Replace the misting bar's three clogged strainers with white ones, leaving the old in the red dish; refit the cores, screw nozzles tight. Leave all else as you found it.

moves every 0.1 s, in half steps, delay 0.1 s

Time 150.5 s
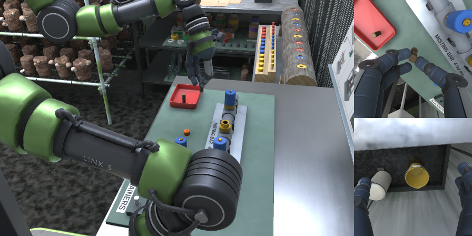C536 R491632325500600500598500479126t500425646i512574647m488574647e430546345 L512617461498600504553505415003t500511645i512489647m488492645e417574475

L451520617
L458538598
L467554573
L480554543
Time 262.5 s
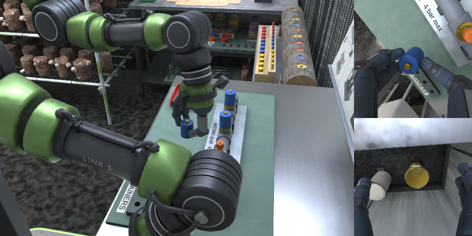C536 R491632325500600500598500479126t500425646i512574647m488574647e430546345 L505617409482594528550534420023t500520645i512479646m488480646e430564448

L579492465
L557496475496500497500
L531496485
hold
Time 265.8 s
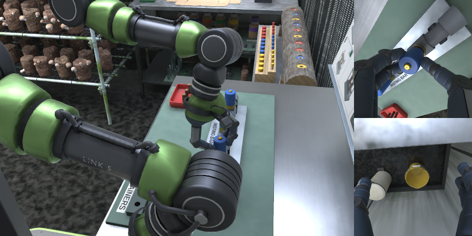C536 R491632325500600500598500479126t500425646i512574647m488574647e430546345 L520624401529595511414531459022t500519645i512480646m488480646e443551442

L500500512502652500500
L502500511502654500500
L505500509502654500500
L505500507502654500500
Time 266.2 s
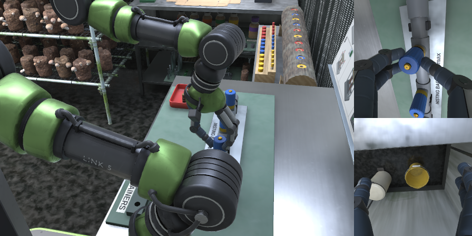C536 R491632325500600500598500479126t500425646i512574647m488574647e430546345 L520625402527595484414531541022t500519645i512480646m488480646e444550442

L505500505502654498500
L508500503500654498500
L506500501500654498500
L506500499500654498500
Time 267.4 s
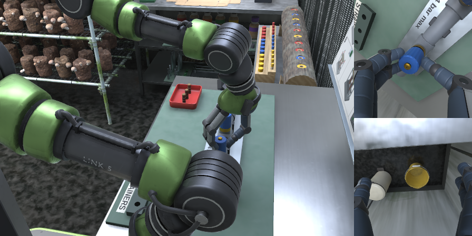C536 R491632325500600500598500479126t500425646i512574647m488574647e430546345 L522625402470595492590531530024t500520645i512479647m488479646e447547440

L493498507500406500500t500504500i500496500m500497500
L491498507500376500500i500497500
L491498507500356500500
L491496507500350498500
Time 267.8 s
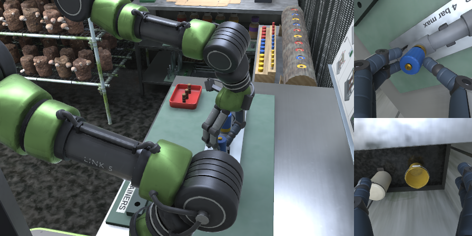C536 R491632325500600500598500479126t500425646i512574647m488574647e430546345 L522625402475595481575531559030t500524645i512476647m488477646e446548441

L491496505502348498500t500501500m500499500
L491498505502348500500
L489498502500348500500
L490498500500348500500t500501500m500499500
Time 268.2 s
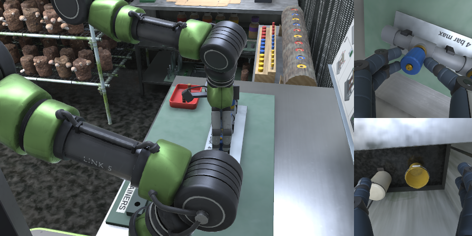C536 R491632325500600500598500479126t500425646i512574647m488574647e430546345 L521625402503595469492531595033t500525645i512475647m488475646e444550442

L490498498500348500500t500501501
L492496497500348502500
L494498497500348502500
L496498497500348502500
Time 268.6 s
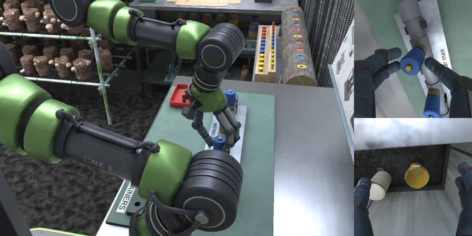C536 R491632325500600500598500479126t500425646i512574647m488574647e430546345 L520625402526595483421532553035t500527645i512475647m488475646e443551442

L499498496500348500500
L499498496500348500500
L499498496500348500500
L498498498500346500500
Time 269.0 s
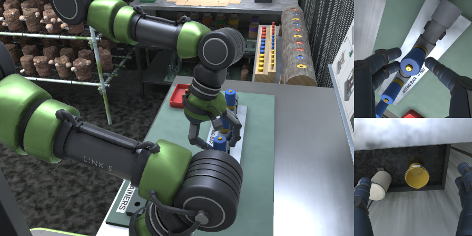C536 R491632325500600500598500479126t500425646i512574647m488574647e430546345 L521625401530595510409532472035t500527646i512475647m488475646e444550441

L500496500500346500500
L502498500498348500500
L504498501498348500500
L504498501498352500500t500495500i500504500m500503500
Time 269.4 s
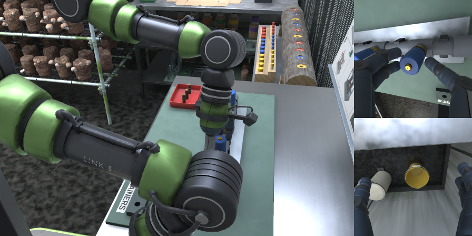C536 R491632325500600500598500479126t500425646i512574647m488574647e430546345 L521625401511595530466532411035t500527646i512475647m488475646e445548440

L502498502498370500500t500494500i500505500m500504501
L502498502498398498500t500494500i500505500
L500496502500436498500t500497500i500505500m500505500
Lt500500499i500505500m500506500
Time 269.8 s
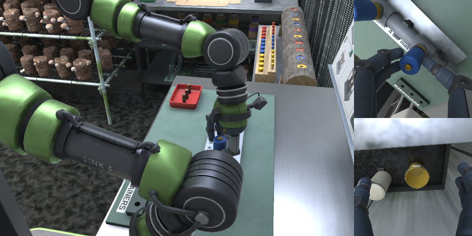C536 R491632325500600500598500479126t500425646i512574647m488574647e430546345 L522625401487595528539531413027t500522646i512479647m488477647e447547440

Lt500495498i500503499m500504499
Lt500489497i500506498m500506498
L496498501t500487496i500507497m500507497
hold
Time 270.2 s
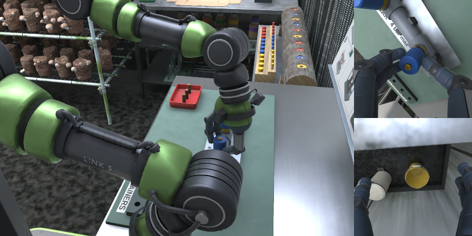C536 R491632325500600500598500479126t500425646i512574647m488574647e430546345 L522625401483595526550531419023t500521645i512481647m488480647e447547440

Lt500488496i500509497m500509497
hold
L493496505m500510497
Li500510497
Lt500487496
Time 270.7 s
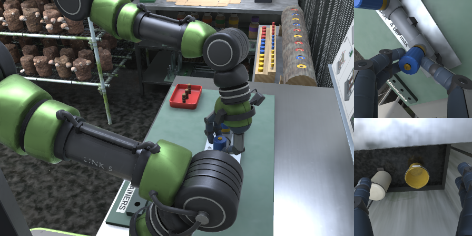C536 R491632325500600500598500479126t500425646i512574647m488574647e430546345 L522625401484595526550531419022t500520645i512481646m488480647e446547440

L493496503
hold
hold
L491496503500526500500
L489496502500558500500
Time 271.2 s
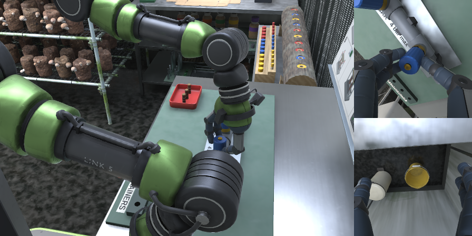C536 R491632325500600500598500479126t500425646i512574647m488574647e430546345 L522625401484595526550531419022t500520645i512481646m488480647e446548440

L487496502500598500500
L487496504500626502500
L485496503500644502500
L487496506500652502500
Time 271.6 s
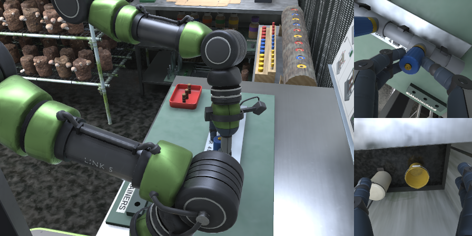C536 R491632325500600500598500479126t500425646i512574647m488574647e429546345 L521625401501595531499531405022t500520645i512481646m488481647e445549441

L486496508500654500500
L488496510500654502500
L490496510500654502500
L492496511502654502500
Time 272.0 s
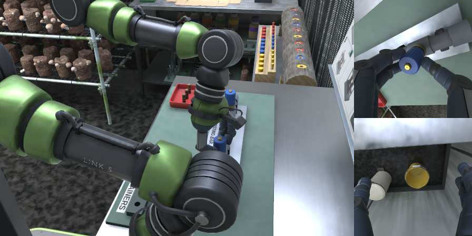C536 R491632325500600500598500479126t500425646i512574647m488574647e429546345 L520625401525595519425531441022t500520645i512481647m488481647e444551441

L494496511502654500500
L496496511502652500500
L498496512500652500500
L500496510500652500500
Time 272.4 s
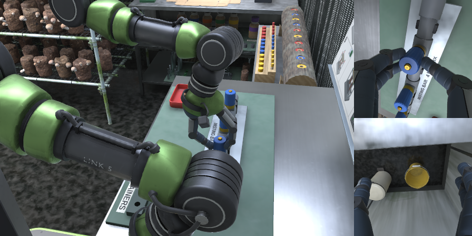C536 R491632325500600500598500479126t500425646i512574647m488574647e430546345 L520625402531595496406531512022t500520645i512481647m488481647e443551442

L501496508500652500500
L503496507502652500500
L503496505502652500500
L504496503500654500500
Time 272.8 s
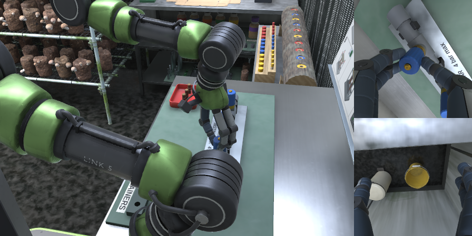C536 R491632325500600500598500479126t500425646i512574647m488574647e430546345 L521625402513595472460531586022t500520645i512481647m488480647e444551442

L504496501500654500500
L502496500500654500500
L502496498498652498500
L501496496498648500500
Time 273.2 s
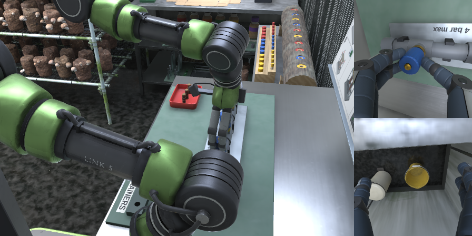C536 R491632325500600500598500479126t500425646i512574647m488574647e430546345 L521625402485595473542531585022t500520645i512481647m488480647e446549442

L499496496498630500500
L497496495498604498500t500490497i500508498m500507498
L494496499498564498500t500497499i500503499m500502499
L494496501498526500500t500501500i500499500m500499500
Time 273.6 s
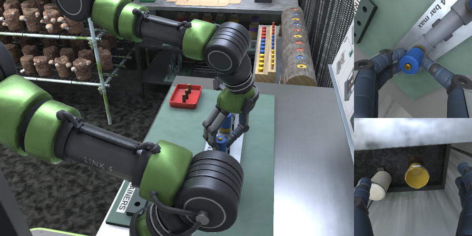C536 R491632325500600500598500479126t500425646i512574647m488574647e430546345 L522625402471595489588531535022t500520645i512481647m488480647e446548441

L493498503498482500500t500502500i500498500m500498500
L493498505498444502500t500503500i500496500m500496500
L491498507498404500500t500503500i500495500m500496500
L491498507500374500500t500505500i500495500m500496500
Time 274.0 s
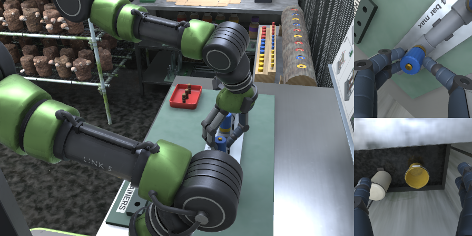C536 R491632325500600500598500479126t500425646i512574647m488574647e430546345 L521625402473595485584531545029t500524646i512478647m488477647e446548441

L491498507500356500500
L491498507502350500500t500502500
L491498505500348500500
L489498502502348500500
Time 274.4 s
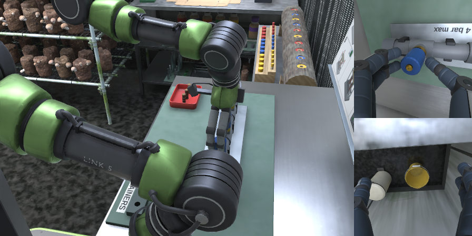C536 R491632325500600500598500479126t500425646i512574647m488574647e430546345 L521625402489595471534531589036t500528646i512474647m488475647e444550442

L490498500500348500500
L490498500500348500500
L492498501500348502500
L492498499500348502500
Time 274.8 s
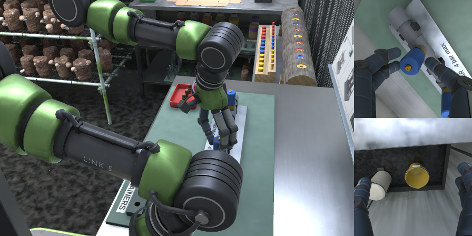C536 R491632325500600500598500479126t500425646i512574647m488574647e430546345 L520625402519595475443532576036t500528646i512474647m488474647e443552442

L494498497500348502500
L495498495500348500500
L497498495500348500500
L499498496500348502500
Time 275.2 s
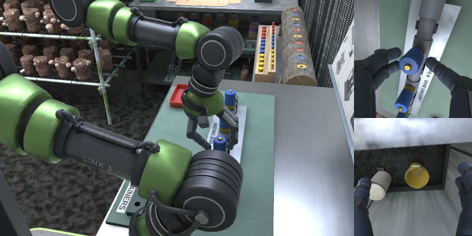C536 R491632325500600500598500479126t500425646i512574647m488574647e430546345 L520625401532595499405532503036t500528646i512474647m488474647e443551442

L500498498500348502500
L500496498500348500500
L500498500500348500500
L502498498498348500500
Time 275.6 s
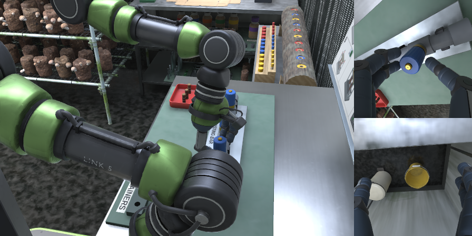C536 R491632325500600500598500479126t500425646i512574647m488574647e430546345 L520625401520595524438532428036t500528646i512474647m488474647e445549441

L504498501498348500500
L504498503498352500500t500495500i500505500m500505500
L502496502500370498500t500494500i500506500m500506500
L502498502500396498500t500494500m500506500
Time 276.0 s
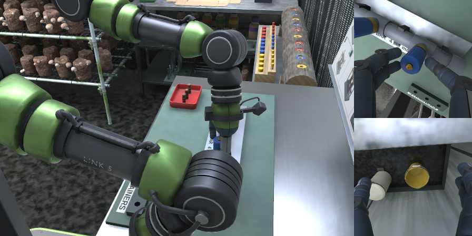C536 R491632325500600500598500479126t500425646i512574647m488574647e430546345 L521625401494595531517531407032t500525646i512476647m488476647e446548440

L500498502500436498500t500499500i500506500m500506500
Lt500497499i500502499m500502499
Lt500492497i500505498m500505498
L496498501500498500500t500487495i500508497m500508497
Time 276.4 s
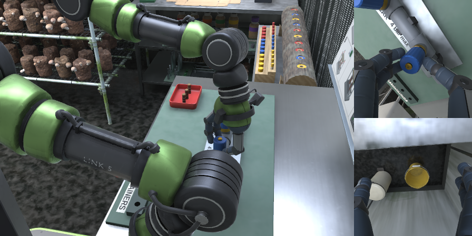C536 R491632325500600500598500479126t500425646i512574647m488574647e430546345 L521625401484595527550531419026t500523646i512480647m488480647e446547440

Lt500486495i500509497m500509497
Li500509497m500509497
L495496503i500510497
L493496503500514500500m500510497
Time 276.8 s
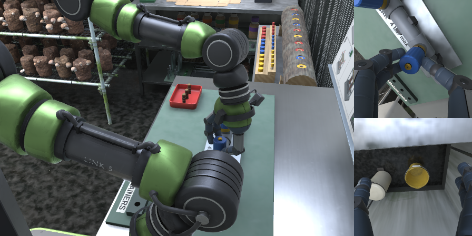C536 R491632325500600500598500479126t500425646i512574647m488574647e430546345 L521625401483595527550531420023t500521645i512480646m488481646e446547440

L493496503500540500500
L491496503500578500500
L489496502500612500500
L487496502500636500500
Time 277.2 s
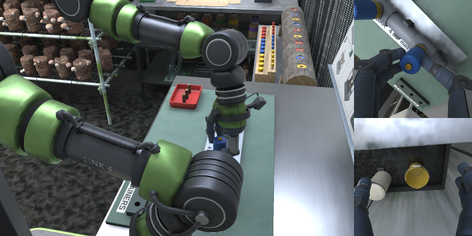C536 R491632325500600500598500479126t500425646i512574647m488574647e430546345 L521625401491595530526531409022t500521645i512481646m488482646e446548440

L487496504500648502500
L489496506500652502500
L489496506498652502500
L490496508498652502500
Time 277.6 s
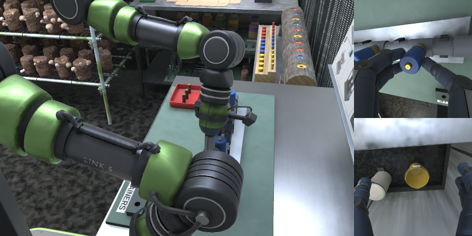C536 R491632325500600500598500479126t500425646i512574647m488574647e430546345 L520625401514595529458532415022t500521645i512481646m488482646e444550441

L492496509500652502500
L492496509500652500500
L494496509500652500500
L496496510500652500500
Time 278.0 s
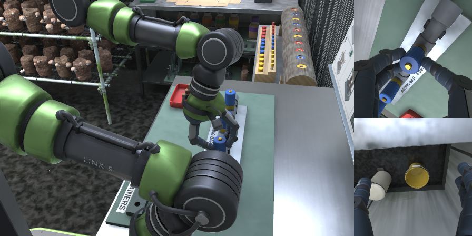C536 R491632325500600500598500479126t500425646i512574647m488574647e430546345 L520625402531595506407531480022t500521645i512481647m488482646e443551442

L499496508502652502500
L499496508502652500500
L501496506502654500500
L501496506500654500500
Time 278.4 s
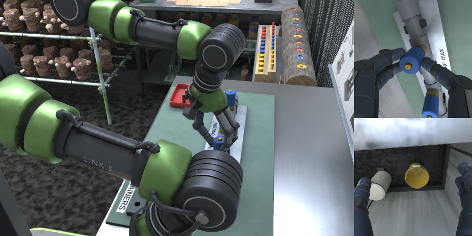C536 R491632325500600500598500479126t500425646i512574647m488574647e430546345 L521625402522595478433531568022t500521645i512480647m488482647e444551442

L501496504500654500500
L502496502500652500500
L502496500500652500500
L500496500500654498500
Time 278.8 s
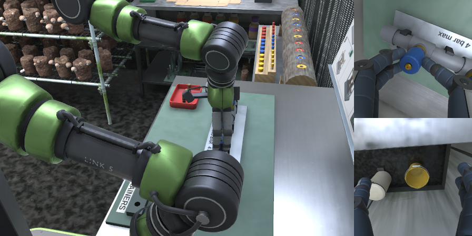C536 R491632325500600500598500479126t500425646i512574647m488574647e430546345 L521625402496595469511531594022t500521645i512481647m488481647e445550442

L500496498498654498500
L498496498498642498500
L498496498498618500500
L496496499498584498500t500494498i500505498m500505498
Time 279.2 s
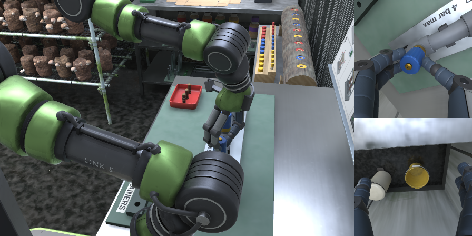C536 R491632325500600500598500479126t500425646i512574647m488574647e429546345 L522625402474595484579531552022t500521645i512481646m488482647e446548441

Lt500499500i500499500m500500501
L495498503498504500500t500501500i500498500m500498500
L495498505498464500500t500502500i500497500m500497500
L493498505498424500500t500503499i500496500m500496499
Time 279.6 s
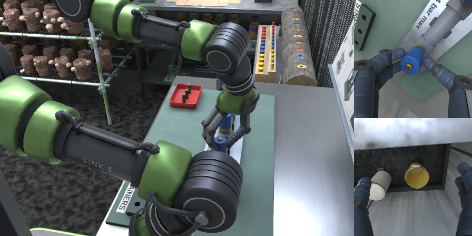C536 R491632325500600500598500479126t500425646i512574647m488574647e429546345 L522625402471595491590531530025t500523645i512480647m488480647e446548441

L491498505498388500500t500503500i500496500
L493498505500364500500t500503500m500497500
L493498505500352500500t500501500i500497500m500497500
L491498505500348500500t500501500
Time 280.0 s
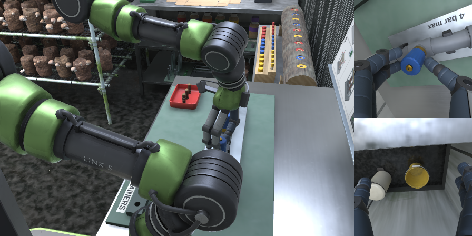C536 R491632325500600500598500479126t500425646i512574647m488574647e430546345 L521625402483595474552531579033t500526645i512476647m488476647e445549442

L489498504500348500500
L489498502502348500500
L490496500502348500500
L492496499502348500500
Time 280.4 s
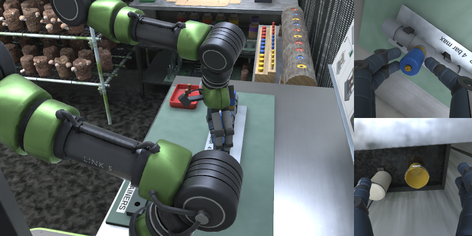C536 R491632325500600500598500479126t500425646i512574647m488574647e430546345 L520625402510595470471531590035t500527645i512474647m488474647e444551442

L492498499500348500500
L492498497500348502500
L494498497500348502500
L497498495500348500500
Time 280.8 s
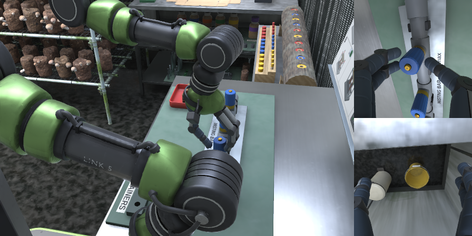C536 R491632325500600500598500479126t500425646i512574647m488574647e430546345 L520625402529595489411531534035t500527645i512474647m488474647e443551442

L496498497500348500500
L499498496500348500500
L500496498500348500500
L500496498500348500500
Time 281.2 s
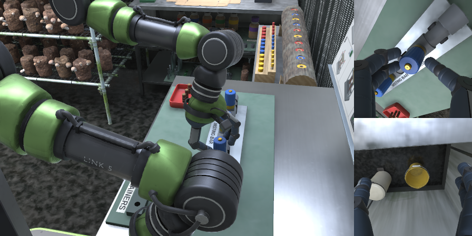C536 R491632325500600500598500479126t500425646i512574647m488574647e430546345 L520625401527595516418532452035t500527645i512474647m488474647e444550441

L502498500498348500500
L502498500498348500500
L504498501498348500500
L504498501498360500500t500493501i500505500m500505500
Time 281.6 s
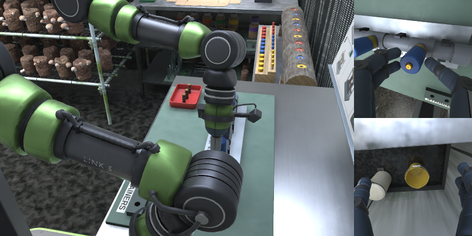C536 R491632325500600500598500479126t500425646i512574647m488574647e430546345 L521625401504595531486532406035t500527645i512474647m488474647e445549440

L502498502498382498500t500491501
L500498502500416498500t500496500i500505500m500505500
L497498504500454498500t500501500i500505500m500505500
Lt500498499i500501500m500502500
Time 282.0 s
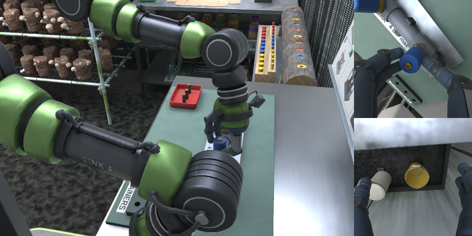C536 R491632325500600500598500479126t500425646i512574647m488574647e430546345 L521625401486595527543531415027t500522646i512478647m488479647e446548440

Lt500492498i500503499m500503499
Lt500486496i500506498m500505498
L495498503500500500500t500484495i500509497m500508497
L495498503500504500500t500482493i500512496m500510496
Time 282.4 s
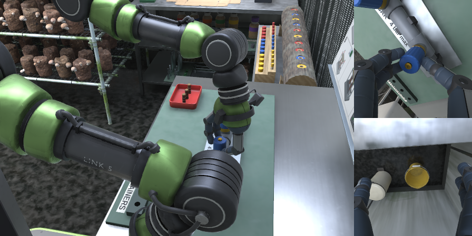C536 R491632325500600500598500479126t500425646i512574647m488574647e430546345 L521625401484595526550531419023t500521646i512479647m488481646e446548440

L493498503500526500500t500475488i500519492m500517493
L491496505500554500500t500472486i500522491m500520492
L489496504502590500500t500472486i500523491m500520492
L489496504502616500500m500520492
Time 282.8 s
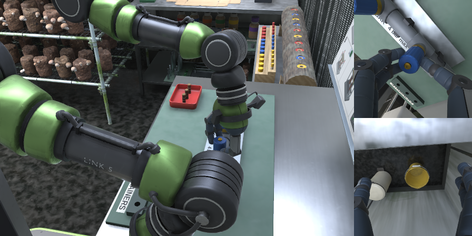C536 R491632325500600500598500479126t500425646i512574647m488574647e430546345 L521625400489595528535531412021t500519645i512480646m488482646e446548440

L489496506500634502500
L489496506500642502500i500523490
L490496508500644502500
L490496508500644500500
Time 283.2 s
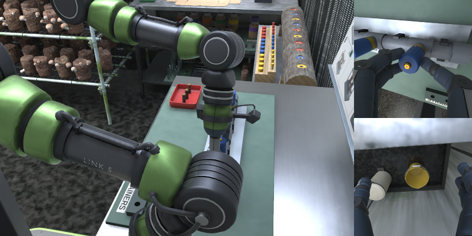C536 R491632325500600500598500479126t500425646i512574647m488574647e429546345 L520625401512595529464531412021t500519645i512480646m488482646e444550441

L492496509500644502500
L494496509500644502500
L496496510500644502500
L496496510500642500500
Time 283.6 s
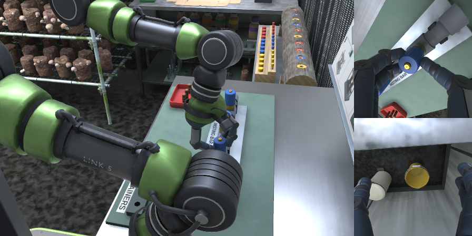C536 R491632325500600500598500479126t500425646i512574647m488574647e430546345 L520625401528595513414531458021t500519644i512480646m488482646e444551442

L498496510500642500500
L499496508500642500500
L501496506502642500500
L501496506502642498500
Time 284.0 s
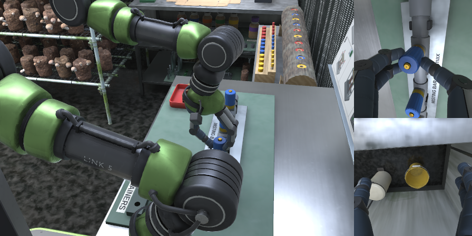C536 R491632325500600500598500479126t500425646i512574647m488574647e430546345 L520626402527595485416531544021t500518644i512480646m488482646e444551442

L501496504500644498500
L502496502500644500500
L502496502500644500500
L502496500500640500500
